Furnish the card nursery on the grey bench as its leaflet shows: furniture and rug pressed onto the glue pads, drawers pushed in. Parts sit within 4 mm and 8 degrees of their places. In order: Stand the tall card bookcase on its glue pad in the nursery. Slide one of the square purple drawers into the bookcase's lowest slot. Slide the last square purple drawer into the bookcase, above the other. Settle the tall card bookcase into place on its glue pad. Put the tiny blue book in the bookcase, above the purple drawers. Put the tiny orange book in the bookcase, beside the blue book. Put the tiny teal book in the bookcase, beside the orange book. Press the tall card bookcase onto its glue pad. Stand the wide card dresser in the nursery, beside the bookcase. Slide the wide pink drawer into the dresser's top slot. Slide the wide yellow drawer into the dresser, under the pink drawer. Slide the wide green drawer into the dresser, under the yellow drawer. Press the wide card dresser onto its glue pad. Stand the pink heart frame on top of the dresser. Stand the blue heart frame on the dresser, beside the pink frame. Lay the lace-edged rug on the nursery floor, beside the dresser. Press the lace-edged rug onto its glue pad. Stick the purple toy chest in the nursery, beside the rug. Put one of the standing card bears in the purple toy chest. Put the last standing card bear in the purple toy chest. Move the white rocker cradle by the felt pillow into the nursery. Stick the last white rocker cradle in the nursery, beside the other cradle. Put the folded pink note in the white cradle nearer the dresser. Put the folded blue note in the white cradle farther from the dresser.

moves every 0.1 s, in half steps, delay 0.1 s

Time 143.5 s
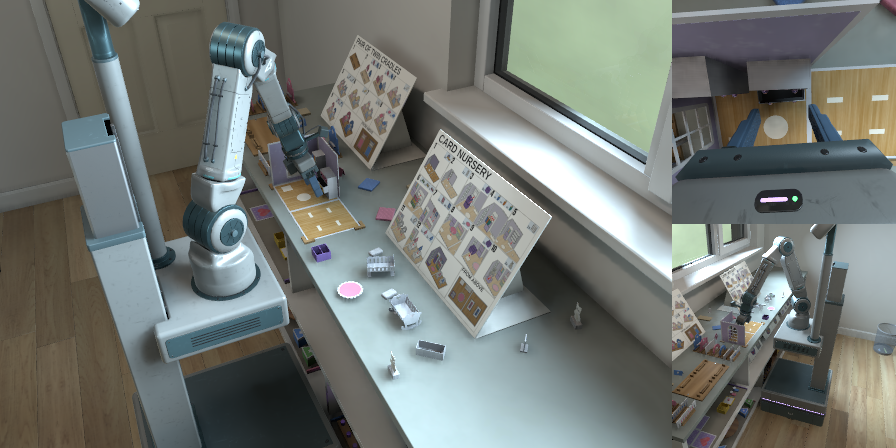C536 R477743636524596511540500408064e448620574

R500500500
hold
R500498500500500500460
R500500500500500500460
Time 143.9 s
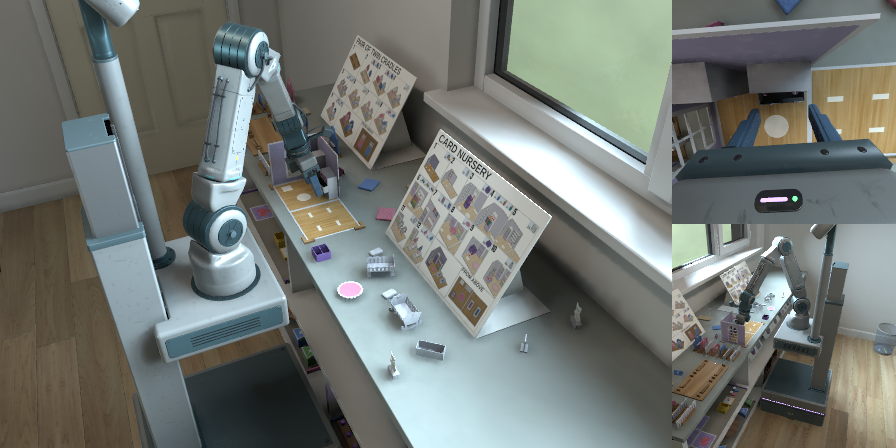C536 R477743636523597511540501408064e449620574

R500500500500500500460
R500500500500500500488
R502500501
R509500504
